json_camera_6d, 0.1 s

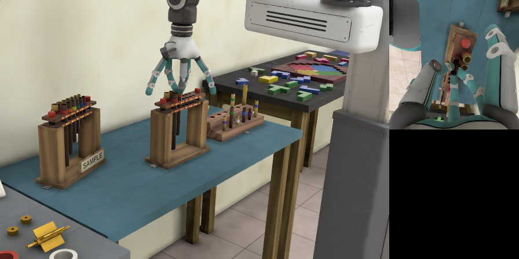R -42 -117 1460, -5 94 34, -20 -35 92, 11, tips 0 -13 146, 89 -29 145, 8 11 146, -8 11 146, -89 -29 145. Base. Camera 1223, 5 -94 -34
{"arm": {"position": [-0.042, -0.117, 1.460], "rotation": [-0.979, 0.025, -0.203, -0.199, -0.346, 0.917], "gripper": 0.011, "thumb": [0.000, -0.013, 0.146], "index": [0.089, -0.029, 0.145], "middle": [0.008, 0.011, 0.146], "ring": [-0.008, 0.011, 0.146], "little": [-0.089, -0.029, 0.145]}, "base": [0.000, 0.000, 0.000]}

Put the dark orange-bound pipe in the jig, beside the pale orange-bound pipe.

{"arm": {"position": [-0.042, -0.117, 1.460], "rotation": [-0.979, 0.024, -0.203, -0.199, -0.346, 0.917], "gripper": 0.011, "thumb": [0.000, -0.013, 0.146], "index": [0.089, -0.029, 0.145], "middle": [0.008, 0.011, 0.146], "ring": [-0.007, 0.011, 0.146], "little": [-0.090, -0.029, 0.145]}, "base": [0.000, 0.000, 0.000]}
